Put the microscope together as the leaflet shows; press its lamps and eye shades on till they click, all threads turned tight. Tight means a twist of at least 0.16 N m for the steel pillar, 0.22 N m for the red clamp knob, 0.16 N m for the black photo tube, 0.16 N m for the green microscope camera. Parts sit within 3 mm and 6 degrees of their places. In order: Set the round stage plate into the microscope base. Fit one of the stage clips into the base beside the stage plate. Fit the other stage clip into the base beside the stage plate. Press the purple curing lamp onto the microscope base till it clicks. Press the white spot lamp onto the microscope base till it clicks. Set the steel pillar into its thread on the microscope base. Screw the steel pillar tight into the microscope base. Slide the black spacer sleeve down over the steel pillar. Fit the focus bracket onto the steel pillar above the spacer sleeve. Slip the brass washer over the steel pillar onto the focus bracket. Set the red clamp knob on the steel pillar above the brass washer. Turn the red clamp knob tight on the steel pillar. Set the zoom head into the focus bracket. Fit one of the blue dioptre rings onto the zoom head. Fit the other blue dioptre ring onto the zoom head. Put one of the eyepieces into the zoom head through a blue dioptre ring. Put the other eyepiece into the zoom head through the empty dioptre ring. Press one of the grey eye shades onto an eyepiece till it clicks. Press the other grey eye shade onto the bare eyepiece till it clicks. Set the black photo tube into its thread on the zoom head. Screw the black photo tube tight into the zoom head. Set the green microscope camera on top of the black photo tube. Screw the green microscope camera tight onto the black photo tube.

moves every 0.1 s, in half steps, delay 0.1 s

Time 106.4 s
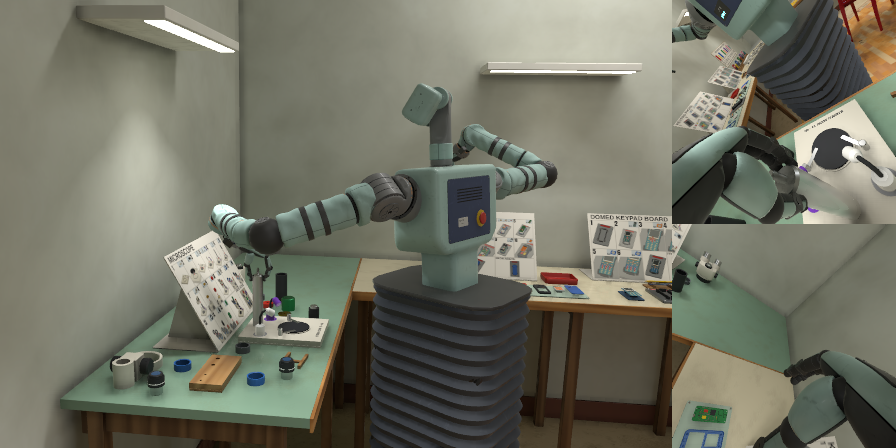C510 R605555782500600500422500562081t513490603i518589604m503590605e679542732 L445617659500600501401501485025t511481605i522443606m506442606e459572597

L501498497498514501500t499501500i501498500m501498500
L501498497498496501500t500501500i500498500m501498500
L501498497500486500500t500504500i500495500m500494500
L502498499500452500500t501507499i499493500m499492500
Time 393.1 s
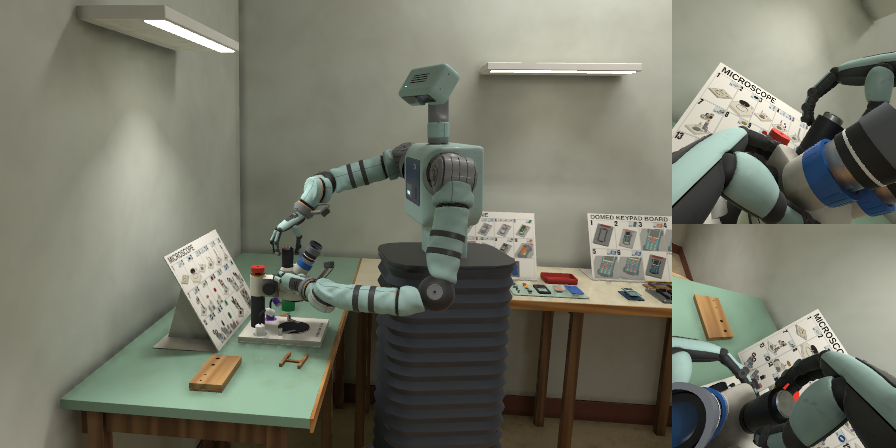C510 R467596657500600502419501441042t513512604i520566606m505566606e492555742 L472614650498513599599513500072t513503605i520417606m505421607e566606589

R502496501498398499500t500501500
R502496501498400499500
R502496501498400499500
R500496500498400499500
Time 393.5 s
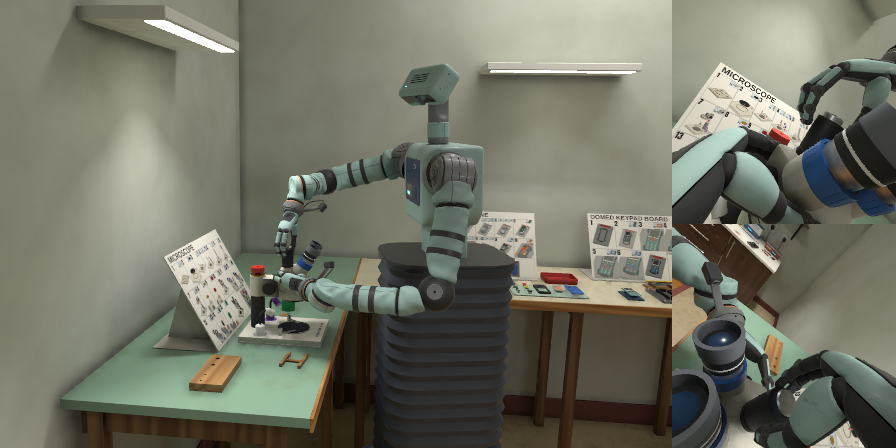C510 R467596657499600502473502404042t513512604i520566606m505566606e493553748 L472614650498513599599513500072t513503605i520417606m505421607e566606589

R500496500499400497500
R503496499499400497500
R504494497499400497500
R504496500499398497500
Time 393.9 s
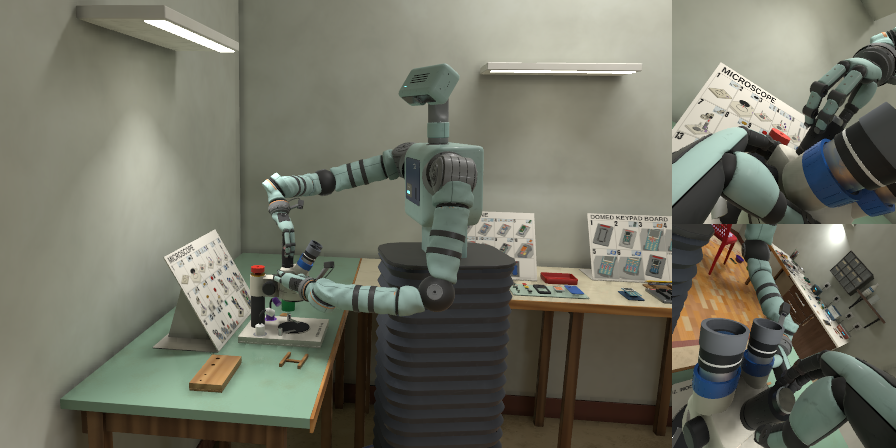C510 R467596656499600501548501412041t513512604i520566606m505566606e491553737 L472614650498513599599513500072t513503605i520417606m505421607e566606589

R504496500501398498500t500505500i500495500m500495500
R504496500503400499500
R504494500502422501500t500505500i500494500m500495500
R504494500502462501500t500504500i500494500m500494500
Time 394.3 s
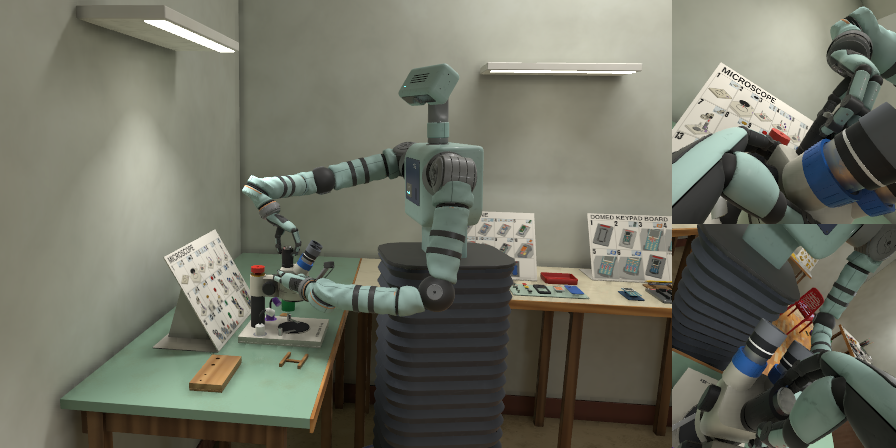C510 R467596656500600500593500464033t513517604i520562606m505561606e491549716 L472614650498513599599513500072t513503605i520417606m505421607e566606589

Rt500504500i500494500m500495500
Rt500499500i500499500m500494500
Rt500506499i499495499m500497499
Rt502522494i498487497m500490496
